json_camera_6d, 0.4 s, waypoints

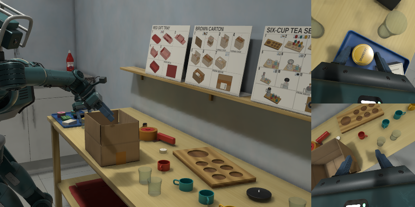R -185 51 1478, 65 71 26, 15 22 -96, 70. L -442 105 2280, 31 93 -18, -74 12 -66, 71. Base. Camera 616, 1 -98 -21
{"right": {"position": [-0.185, 0.051, 1.478], "rotation": [0.743, -0.669, -0.034, 0.151, 0.217, -0.965], "gripper": 0.070}, "left": {"position": [-0.442, 0.105, 2.280], "rotation": [0.597, -0.339, -0.727, -0.738, 0.122, -0.664], "gripper": 0.071}, "base": [0.000, 0.000, 0.000]}

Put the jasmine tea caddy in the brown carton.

{"right": {"position": [-0.185, 0.051, 1.478], "rotation": [0.743, -0.669, -0.034, 0.151, 0.217, -0.965], "gripper": 0.070}, "left": {"position": [-0.442, 0.105, 2.280], "rotation": [0.600, -0.337, -0.726, -0.738, 0.119, -0.664], "gripper": 0.066}, "base": [0.000, 0.000, 0.000]}
